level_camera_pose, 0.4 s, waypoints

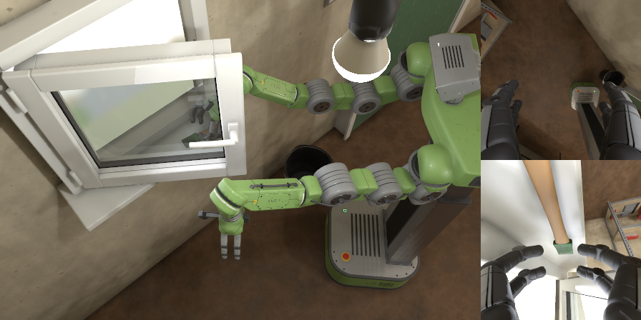R -182 1309 855, -61 75 -26, 41 2 -91, 46, tips 18 -31 130, 18 31 131, -18 31 131, -18 -31 130. L -59 1279 473, 0 100 0, 9 0 100, 126, tips 18 74 147, 18 -74 147, -18 -74 147, -18 74 147. Camera 2526, -3 87 49, 100 3 0
R454827464439575474541502409046t500500500i500500500m500500500r500500500 L485820368500600500509500600126t500500500i500500500m500500500r500500500

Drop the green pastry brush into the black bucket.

R448827460436573475539502408046
